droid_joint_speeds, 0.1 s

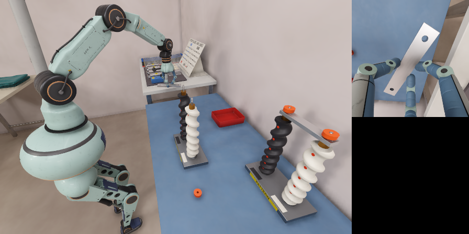R joints -15 42 74 -3 56 -31, 571 155 196, 0 0 -100, 68 74 0, 28, tips 0 -29 147, 14 10 146, -16 11 145. Torso joints 269. Base. Camera 78 -774 619, 41 72 -56, 84 -53 -7

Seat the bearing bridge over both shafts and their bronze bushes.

[0.29, -0.42, 0.30, 0.05, 0.12, 0.25, 0.91, 0.000, 0.000, 0.000, 0.000, 0.000, 0.000, 0.000, 0.000, 0.000, 0.000, 0.000, 0.000, 0.00]
